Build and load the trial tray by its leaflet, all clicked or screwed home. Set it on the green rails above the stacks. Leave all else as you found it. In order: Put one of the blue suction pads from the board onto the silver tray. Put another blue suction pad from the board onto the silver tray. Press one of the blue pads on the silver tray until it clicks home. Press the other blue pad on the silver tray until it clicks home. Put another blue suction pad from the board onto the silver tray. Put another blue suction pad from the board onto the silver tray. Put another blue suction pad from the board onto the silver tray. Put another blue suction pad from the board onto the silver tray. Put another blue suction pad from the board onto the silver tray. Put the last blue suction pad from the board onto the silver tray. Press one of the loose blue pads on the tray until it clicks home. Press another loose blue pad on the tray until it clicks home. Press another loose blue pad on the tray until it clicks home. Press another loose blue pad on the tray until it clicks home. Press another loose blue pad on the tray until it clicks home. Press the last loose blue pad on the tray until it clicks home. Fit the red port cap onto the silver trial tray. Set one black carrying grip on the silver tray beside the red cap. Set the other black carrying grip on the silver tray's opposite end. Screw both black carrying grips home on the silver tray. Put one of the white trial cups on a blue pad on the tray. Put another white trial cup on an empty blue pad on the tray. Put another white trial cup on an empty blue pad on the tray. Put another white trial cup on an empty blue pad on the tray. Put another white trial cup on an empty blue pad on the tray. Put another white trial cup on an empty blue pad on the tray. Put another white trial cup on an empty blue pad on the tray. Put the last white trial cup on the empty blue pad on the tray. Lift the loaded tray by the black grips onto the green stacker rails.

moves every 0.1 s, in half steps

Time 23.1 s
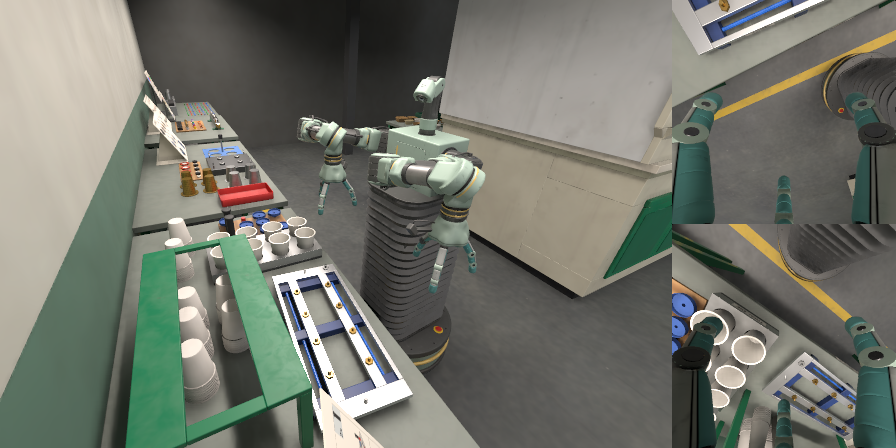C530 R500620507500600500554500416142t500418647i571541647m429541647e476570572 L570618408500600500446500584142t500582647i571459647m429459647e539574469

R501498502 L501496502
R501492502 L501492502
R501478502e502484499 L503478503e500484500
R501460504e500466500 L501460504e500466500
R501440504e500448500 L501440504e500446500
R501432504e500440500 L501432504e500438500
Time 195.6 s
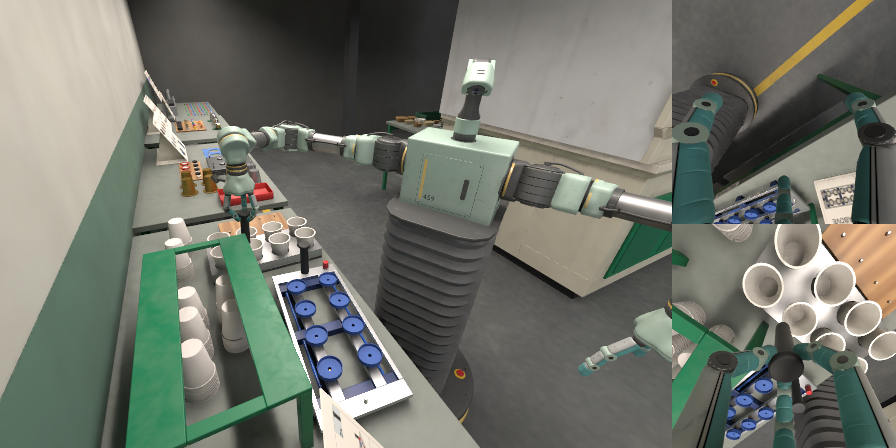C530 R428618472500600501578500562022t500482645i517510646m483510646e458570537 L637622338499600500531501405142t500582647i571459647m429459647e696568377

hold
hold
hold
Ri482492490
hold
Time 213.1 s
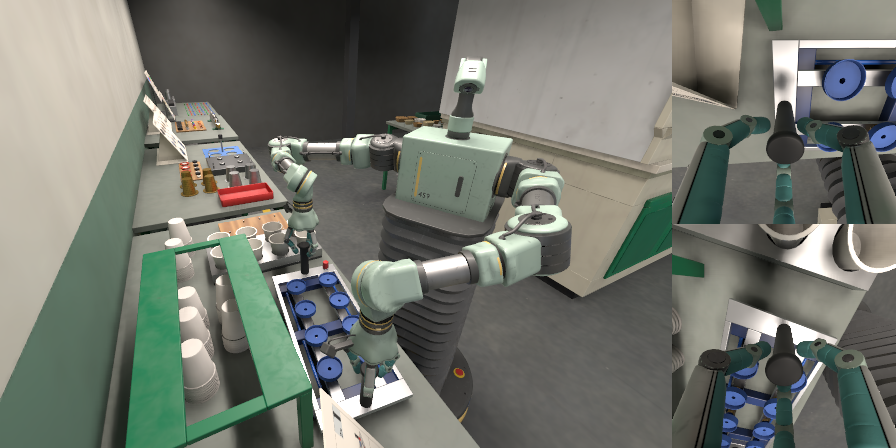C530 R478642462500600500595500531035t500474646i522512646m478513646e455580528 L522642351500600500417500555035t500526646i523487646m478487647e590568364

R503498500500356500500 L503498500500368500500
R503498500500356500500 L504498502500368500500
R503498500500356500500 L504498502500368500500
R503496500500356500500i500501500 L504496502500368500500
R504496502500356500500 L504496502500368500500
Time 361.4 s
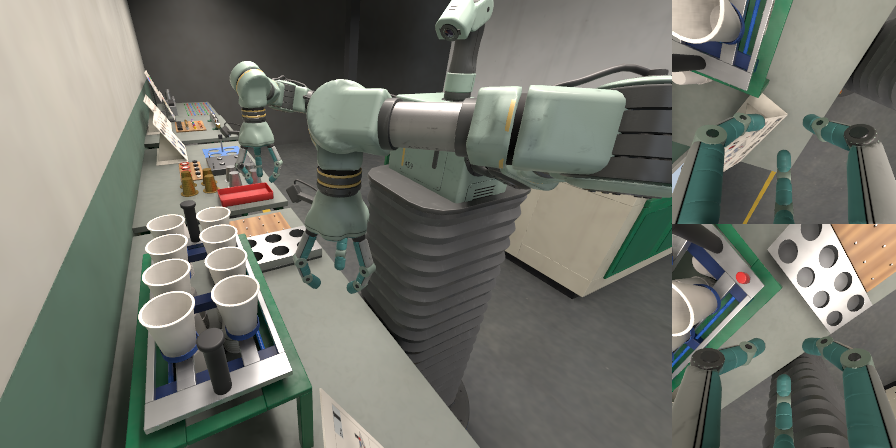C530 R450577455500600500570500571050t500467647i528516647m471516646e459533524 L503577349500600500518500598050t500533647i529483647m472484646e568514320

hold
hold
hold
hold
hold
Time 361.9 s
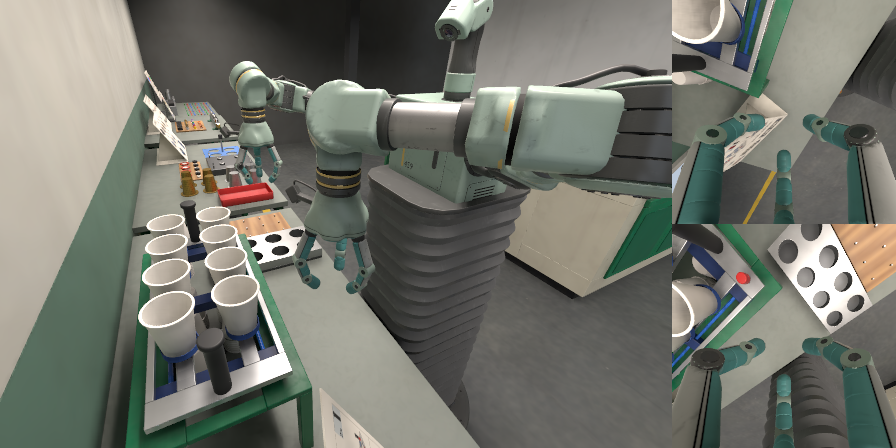C530 R450577455500600500570500571050t500467647i528516647m471516646e459533524 L503577349500600500518500598050t500533647i529483647m472484646e568514320

hold
hold
hold
hold
hold
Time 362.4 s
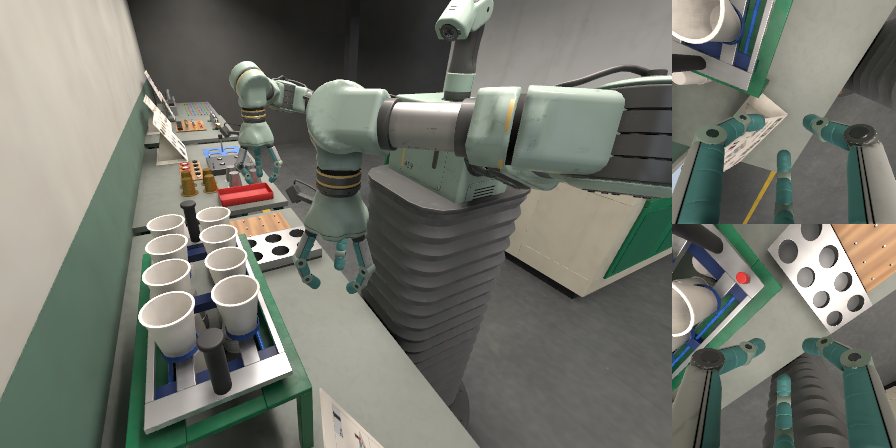C530 R450577455500600500570500571050t500467647i528516647m471516646e459533524 L503577349500600500518500598050t500533647i529483647m472484646e568514320

done
